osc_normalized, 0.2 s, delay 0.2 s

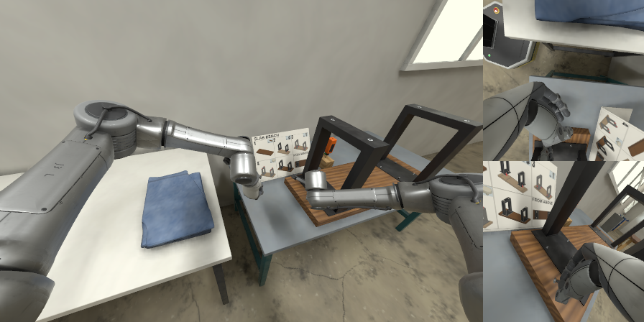R 668 -372 778, 3 2 -100, 66 -75 0, 0, tips 19 44 123, 19 58 124, 7 49 68, -11 46 60. L 632 -93 934, 77 -50 -39, 35 -17 92, 18, tips 16 -33 134, 26 -68 135, 7 -68 135, -11 -44 72. Base. Head -2 37. Camera 143 -5 1423, 79 -3 -61, -4 -100 0

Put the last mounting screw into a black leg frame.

[0.001, 0.056, 0.004, 0.016, -0.004, 0.225, 1.00, 0.000, 0.000, 0.000, 0.000, 0.000, 0.000, 0.000, 0.000, 0.000, 0.000, 0.000, 0.000, 0.005, -0.091, -0.112, -0.056, -0.051, -0.075, 0.65, 0.000, 0.000, 0.000, 0.000, 0.000, 0.000, 0.000, 0.000, 0.000, 0.000, 0.000, 0.000, 0.000, 0.000, 0.000, 0.000, 0.000]
